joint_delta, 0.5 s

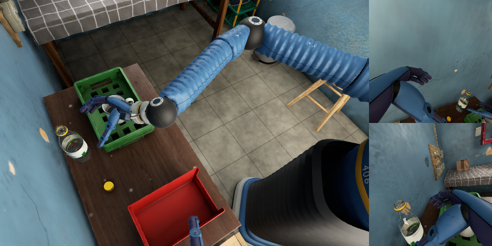R joints 95 22 -86 91 -156 71 -34, 955 76 965, 63 56 -54, 68 -73 3, 116, tips 15 -26 139, 23 109 142, 6 109 142, -11 109 138. L joints 73 61 -23 127 56 -91 107, 664 337 1216, 58 -57 -58, -72 -70 -3, 116, tips 15 27 139, 23 -111 142, 6 -111 142, -11 -111 137. Torso joints 242. Camera 651 333 1595, 5 -49 -87, -97 -24 8

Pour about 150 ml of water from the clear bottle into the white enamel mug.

R527538518560537532482500t500499500i500502500m500502500r500502500 L500500500499500500499500
